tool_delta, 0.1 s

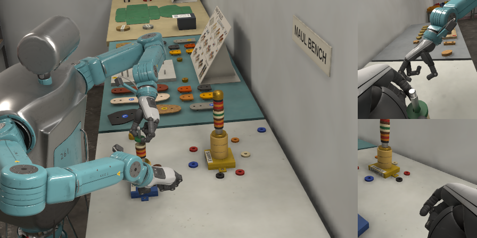R -99 811 1239, -15 87 48, 96 1 28, 31, tips 16 15 108, 16 79 108, 6 43 74. L -160 727 1384, -40 86 -32, -61 1 79, 16, tips 17 -25 107, 17 -67 108, 7 -45 64. Base. Camera 902, -2 43 90, 100 5 0

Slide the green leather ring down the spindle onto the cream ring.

R500500500500500500499t499500499i500501500m500500500 L494500510500500500485t499498498i501505498m500500500
